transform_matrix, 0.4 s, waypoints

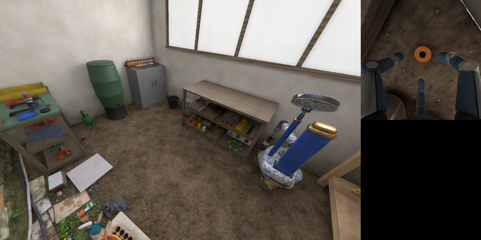R 396 224 89, -3 12 -99, 22 -97 -12, 78, tips 0 -47 146, 40 23 146, -40 23 147. Base. Camera -1522 383 1591, 61 52 -60, 68 -74 4
matrix: 0.976 0.216 -0.026 0.396 0.217 -0.968 0.122 0.224 0.001 -0.125 -0.992 0.089; gripper: 0.078; thumb: 0.000 -0.047 0.146; index: 0.040 0.023 0.146; middle: -0.040 0.023 0.147
base: 0.000 0.000 0.000

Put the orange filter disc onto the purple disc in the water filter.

matrix: 0.968 0.251 -0.003 0.396 0.251 -0.968 0.007 0.229 -0.001 -0.007 -1.000 0.088; middle: -0.041 0.024 0.147
